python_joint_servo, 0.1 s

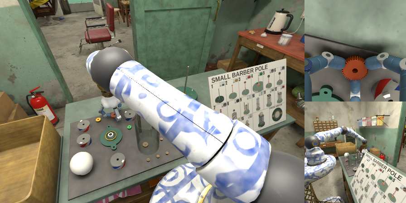R joints -17 72 -29 61 34 54 106, 659 21 8, 0 -1 -100, -51 -86 1, 34, tips 0 -26 132, 22 13 131, -21 12 131. Torso joints 591. Base. Camera 101 181 589, 61 -44 -66, -59 -80 -1
arm.servo_j([-0.289, 1.263, -0.513, 1.064, 0.600, 0.950, 1.847])
arm.gripper.move(0.034)
arm.move_thumb(0.000, -0.026, 0.132)
arm.move_index(0.022, 0.013, 0.131)
arm.move_middle(-0.021, 0.012, 0.131)
torso.move(0.591)
base.move(0.000, 0.000, 0.000)

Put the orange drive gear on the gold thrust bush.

arm.servo_j([-0.290, 1.259, -0.514, 1.066, 0.599, 0.951, 1.847])
arm.gripper.move(0.019)
arm.move_thumb(0.000, -0.021, 0.130)
arm.move_index(0.016, 0.009, 0.129)
arm.move_middle(-0.015, 0.009, 0.128)
